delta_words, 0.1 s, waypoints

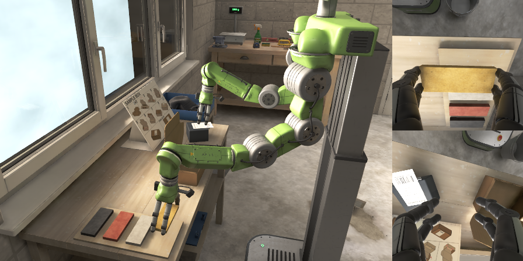R 33 643 1497, -16 99 -4, 2 -4 -100, 69, tips 19 -43 147, 18 42 146, -18 43 147, -18 -43 147. L -106 761 892, -10 99 2, -25 0 -97, 126, tips 18 76 145, 18 -75 145, -18 -75 145, -18 76 145. Base. Camera 822, 0 43 90, 100 0 0

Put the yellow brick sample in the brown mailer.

R left 1 down 1 tipaway 0 open 1t500500500i500500500m500501500r500500500 L right 11 up 26 away 129 tipaway 0 close 5t500487504i500524506m500524506r500474507 B500501500
